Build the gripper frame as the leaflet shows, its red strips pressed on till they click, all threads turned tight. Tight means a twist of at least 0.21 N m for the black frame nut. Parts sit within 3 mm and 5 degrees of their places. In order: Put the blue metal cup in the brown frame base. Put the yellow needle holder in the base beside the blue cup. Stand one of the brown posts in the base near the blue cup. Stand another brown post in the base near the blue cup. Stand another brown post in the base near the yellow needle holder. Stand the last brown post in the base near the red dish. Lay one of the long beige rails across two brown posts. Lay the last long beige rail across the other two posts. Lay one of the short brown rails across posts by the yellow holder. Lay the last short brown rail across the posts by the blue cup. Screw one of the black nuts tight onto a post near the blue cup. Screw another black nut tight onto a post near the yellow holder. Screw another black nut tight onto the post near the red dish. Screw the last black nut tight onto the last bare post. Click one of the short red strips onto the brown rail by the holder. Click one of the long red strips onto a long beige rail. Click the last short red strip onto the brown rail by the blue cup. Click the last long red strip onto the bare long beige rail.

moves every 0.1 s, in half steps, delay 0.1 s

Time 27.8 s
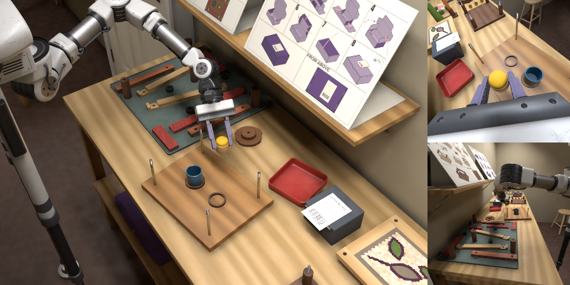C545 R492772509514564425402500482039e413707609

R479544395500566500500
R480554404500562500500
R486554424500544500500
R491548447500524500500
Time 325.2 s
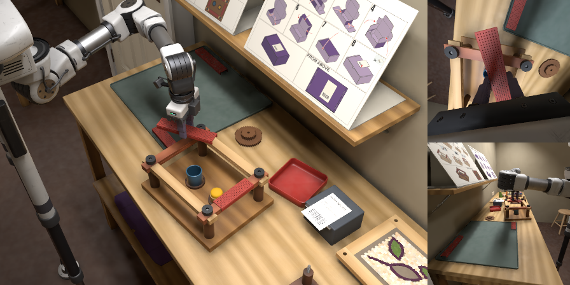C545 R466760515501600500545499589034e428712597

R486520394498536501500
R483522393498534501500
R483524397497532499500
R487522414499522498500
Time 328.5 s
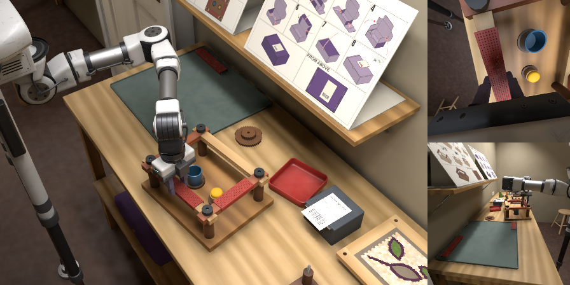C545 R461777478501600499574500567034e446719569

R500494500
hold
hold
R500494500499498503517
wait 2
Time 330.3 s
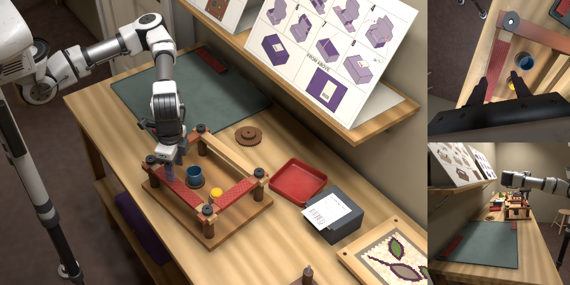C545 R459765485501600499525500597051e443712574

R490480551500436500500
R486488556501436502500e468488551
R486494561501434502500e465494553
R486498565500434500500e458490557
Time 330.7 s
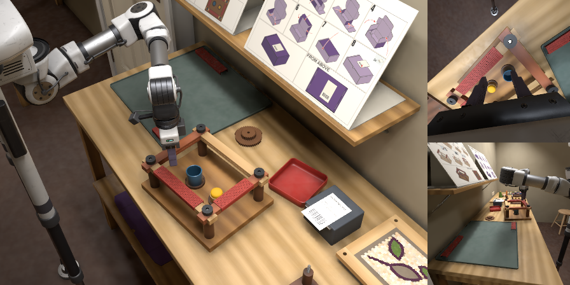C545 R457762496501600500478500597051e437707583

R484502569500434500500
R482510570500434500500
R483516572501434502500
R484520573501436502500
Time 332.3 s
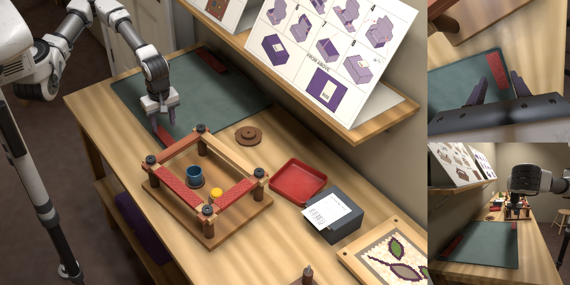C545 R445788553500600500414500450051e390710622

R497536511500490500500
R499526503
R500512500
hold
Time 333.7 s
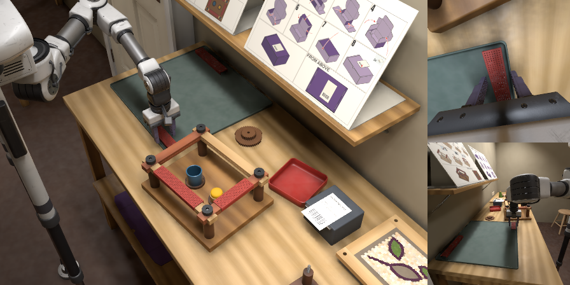C545 R444802555500600500417500444051e389718623

R500500500500500500460
R500500500500500500460
R500500500500500500460
hold
R500500500500500500460
hold
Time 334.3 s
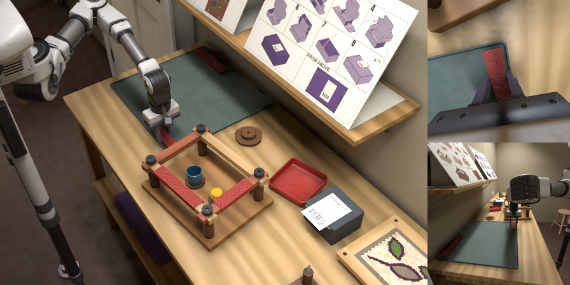C545 R444802555500600500417500444035e389718623

R500496500
R500480500
R501464502
R501460502
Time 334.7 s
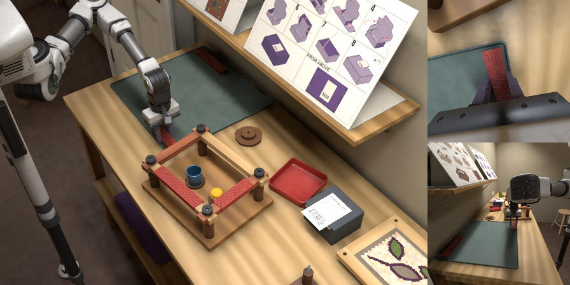C545 R444800555500600500417500444034e389717623

R500464500
R500478500
hold
hold
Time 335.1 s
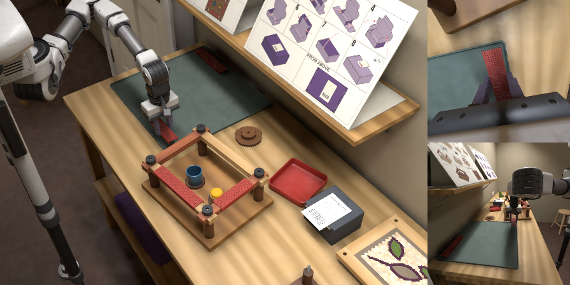C545 R444793555500600500417500444034e388713623

R500500500
R500496500500504500500
R501478497500516500500
R501456494500532500500
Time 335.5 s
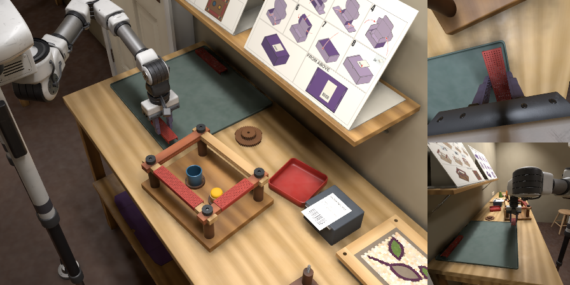C545 R444793555500600500416500446034e387713623

R506436482500548500500
R511424469500558500500e520474487
R517420456500562500500e536476482
R523420446500562500500e549476477
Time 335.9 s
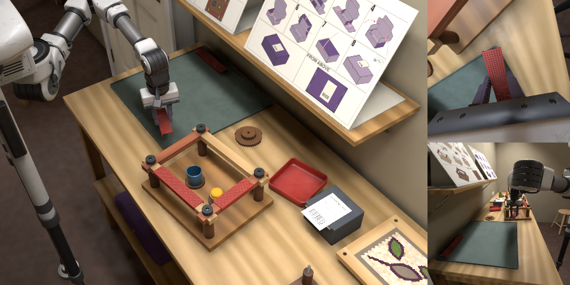C545 R446779551500600500402500478034e389707621

R526426436500562500500
R528438428500562500500
R530452423500562500500
R530466423500562500500
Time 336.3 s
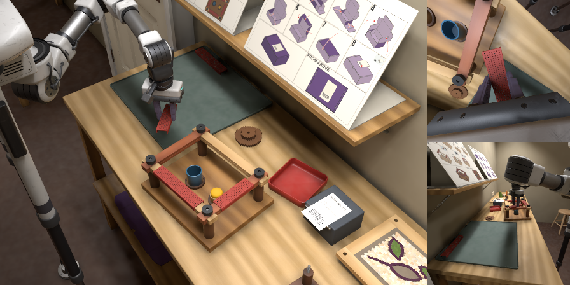C545 R451764537500600500403500524034e401703615

R527486426502562499500
R526506432500560500500
R520526445500554500500
R515538460499544498500
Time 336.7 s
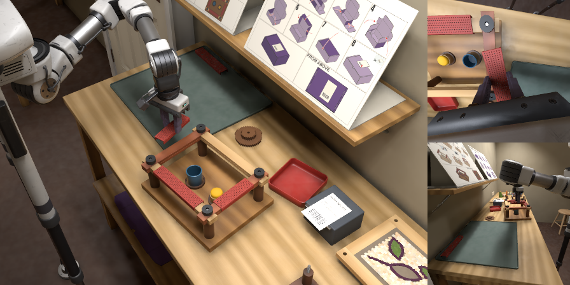C545 R457762522500600501422499563034e417703605

R508540479499526498500
R502534492
R499520498
hold
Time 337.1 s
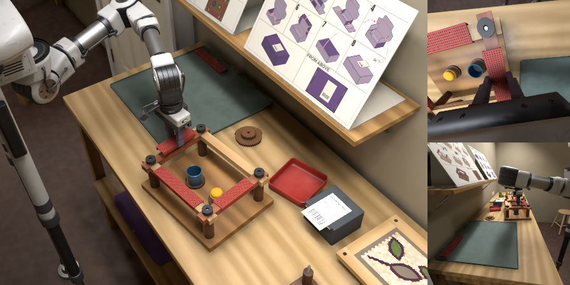C545 R458770518500600500434500575034e423708601

hold
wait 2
R499504503493498493500
R497510507485498488500
R496512505484498486500
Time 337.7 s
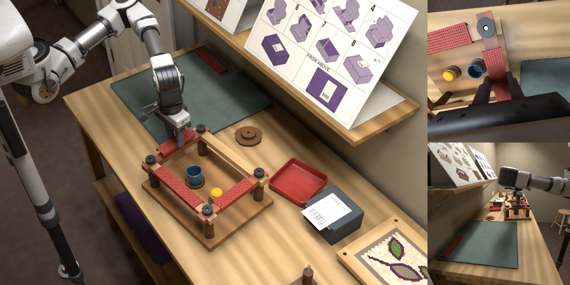C545 R458770518502600499433502574034e422709602

R498510501486498490500
R500508500
R502504499
R502502496
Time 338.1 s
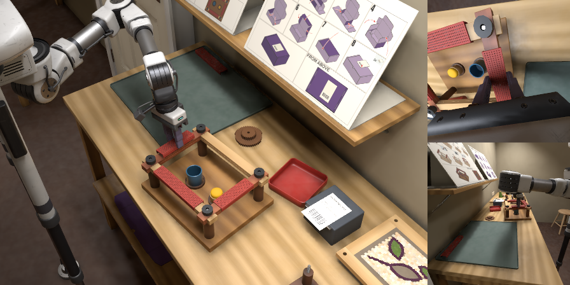C545 R457773518509599489433514572034e416713608

R506502494
R505504497508502505500
R503504498514500510500
R502506499515498512500
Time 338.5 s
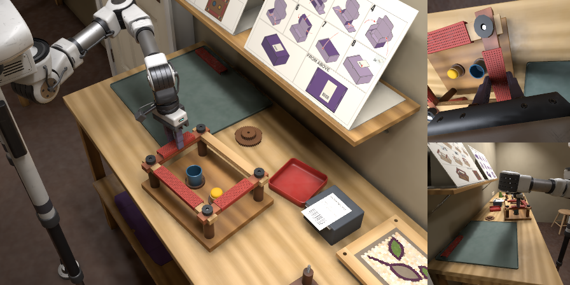C545 R458773518508599491433511574034e418713606

R500510500511498510500
R500516500506498506500
R500524500
R500526500
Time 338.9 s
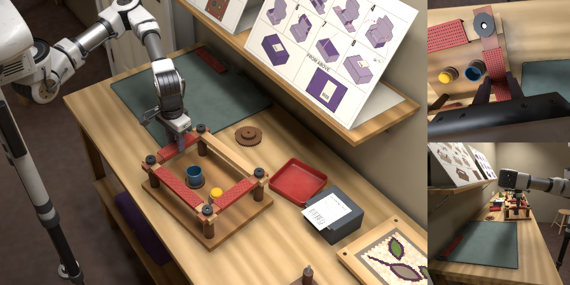C545 R458775518500600500433500574034e423711602

R500534500
R500534500
hold
hold
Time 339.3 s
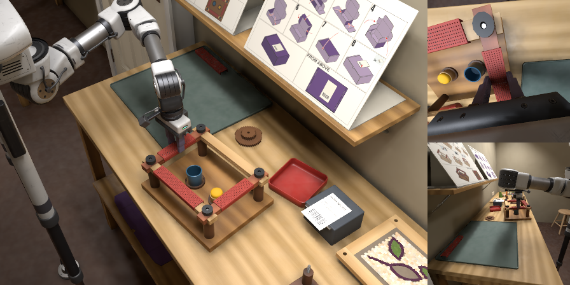C545 R458776518501600500433501574034e423711601

R501514502
R501498502
R501494502
hold
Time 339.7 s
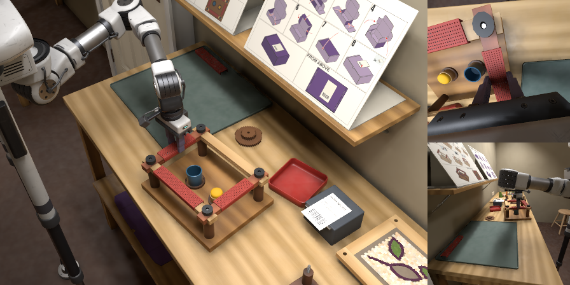C545 R458776518501600500433501574034e423711602

R500494500
hold
R500494500501500502540
R500494500501500502540
R501494502500498500540
R501494502500498500540
R501494502501498502540
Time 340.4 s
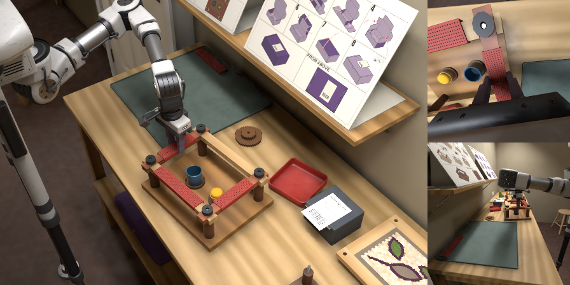C545 R458776518501600500433501574034e423711602

R497500499501500502540
R499502498500500500528
hold
hold
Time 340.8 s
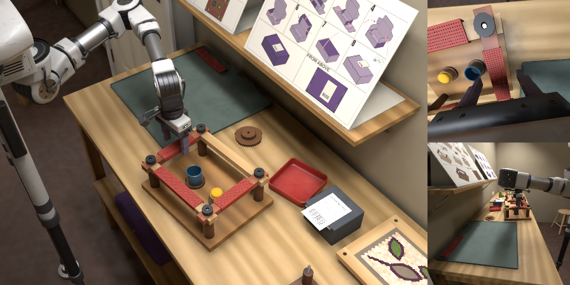C545 R458775518501600500432500574074e423710601

hold
R499500503
R499490506
R497478511498496501500
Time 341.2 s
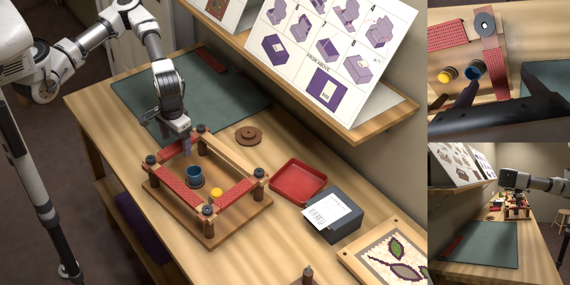C545 R458775518501600500432500573091e423710602

R493474530498478504500
R489476554494456506500
R487480577492444505500
R488482590490440506500
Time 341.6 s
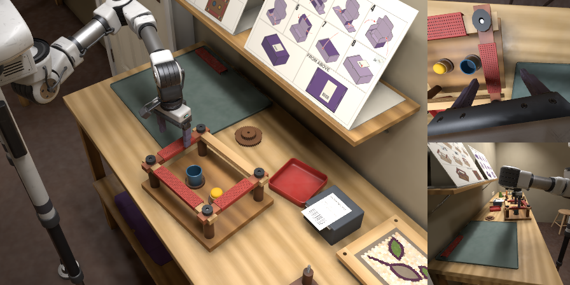C545 R457770524499600498421500562091e417708606

R488490597490438506500
R491500600490436504500
R495508602489438502500
R498514603489438502500
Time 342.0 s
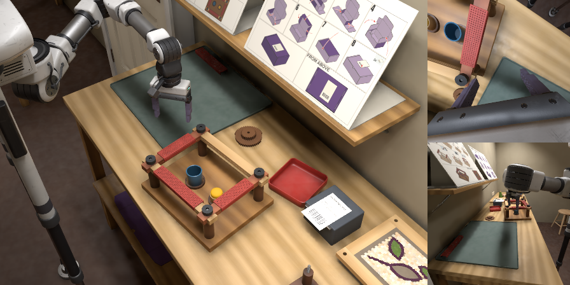C545 R455768544498599490402500521091e396709619

R504522601488438500500
R509530601490438499500
R513534600491438496500
R515538599491438496500
